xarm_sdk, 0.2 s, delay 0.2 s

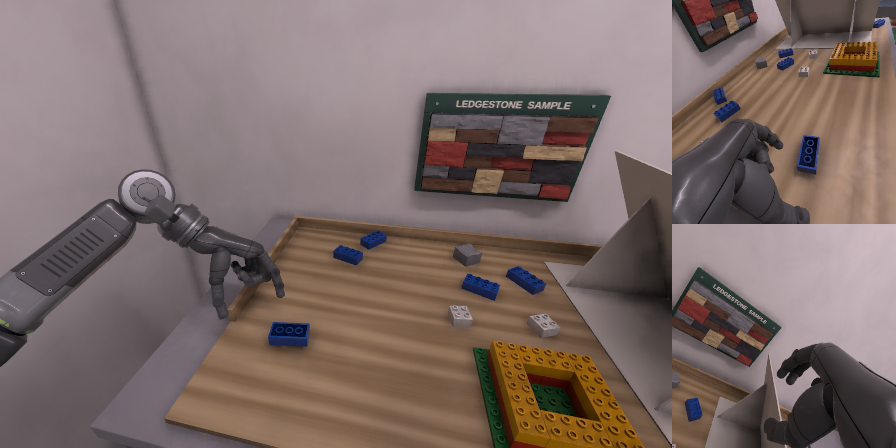R 447 -369 359, 49 -18 -85, 80 -30 52, 50, tips 15 14 124, 24 79 125, 7 79 125, -10 40 66, -22 39 59. L 535 159 81, -37 -23 -90, -52 85 0, 54, tips 15 0 124, 15 -94 126, 6 -44 75, -10 -40 66, -21 -39 59. Base. Camera 176 4 425, 87 4 -48, 4 -100 -1
right.set_servo_cartesian([447.1, -369.1, 359.0, 148.5, -0.2, 69.6])
right.set_gripper_position(443)
right.move_thumb(14.6, 14.2, 123.9)
right.move_index(24.2, 79.3, 125.4)
right.move_middle(6.7, 79.1, 125.2)
right.move_ring(-9.9, 39.9, 65.7)
right.move_little(-21.6, 39.4, 59.3)
left.set_servo_cartesian([534.6, 159.2, 81.4, 179.9, -25.5, -148.3])
left.set_gripper_position(481)
left.move_thumb(14.7, 0.3, 124.4)
left.move_index(14.8, -94.3, 125.5)
left.move_middle(6.0, -43.6, 74.8)
left.move_ring(-9.8, -40.1, 66.4)
left.move_little(-21.3, -39.0, 59.3)
base.move(0.0, 0.0, 0.0)

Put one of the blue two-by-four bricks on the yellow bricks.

right.set_servo_cartesian([447.6, -369.9, 358.5, 148.6, -0.2, 69.6])
right.move_thumb(14.7, 14.3, 124.0)
right.move_index(24.2, 79.7, 125.5)
right.move_middle(6.7, 79.9, 125.5)
right.move_ring(-10.0, 39.9, 65.5)
right.move_little(-21.5, 38.8, 59.2)
left.set_servo_cartesian([522.6, 119.2, 87.4, 180.0, -33.6, -169.6])
left.set_gripper_position(483)
left.move_thumb(14.6, 0.7, 124.5)
left.move_index(15.1, -93.4, 125.9)
left.move_middle(6.0, -43.7, 75.1)
left.move_ring(-9.8, -40.2, 66.8)
left.move_little(-21.0, -39.0, 59.4)
base.move(-0.1, -0.1, 0.0)
